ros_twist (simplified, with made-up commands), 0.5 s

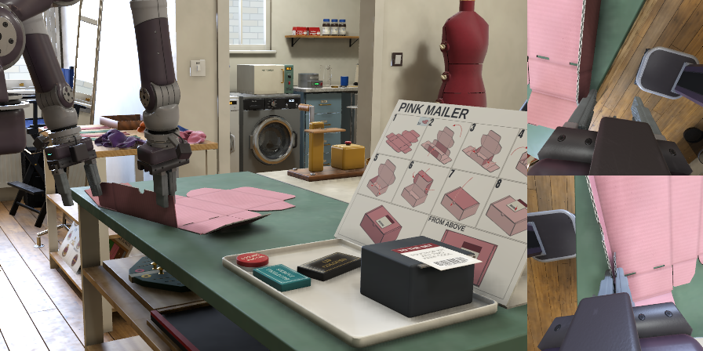R 434 -135 58, 14 15 -98, 99 4 14, 8. L 362 83 42, 16 -15 -98, -99 -9 -14, 64. Base. Camera -349 -1264 357, 67 72 -18, 73 -68 0

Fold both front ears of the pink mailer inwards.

right_twist: {linear: {x: 0.001, y: 0.000, z: 0.000}, angular: {x: 0.00, y: -0.01, z: 0.00}}
right_gripper: {position: 0.004}
left_twist: {linear: {x: 0.080, y: 0.001, z: 0.011}, angular: {x: 0.01, y: -0.01, z: 0.00}}
left_gripper: {position: 0.064}
cmd_vel: {linear: {x: 0.000, y: 0.000}, angular: {z: 0.000}}
